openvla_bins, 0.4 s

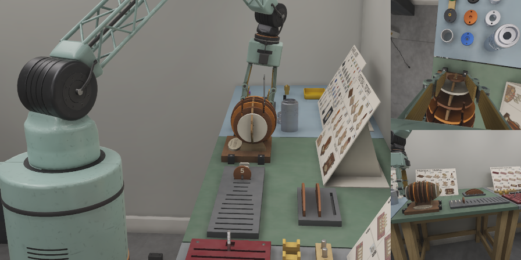R 223 -87 2231, -12 95 30, 98 16 -10, 66. Base. Camera 700, -3 -95 -29

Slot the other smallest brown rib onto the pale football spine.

130 119 125 128 128 128 95 128 128 128
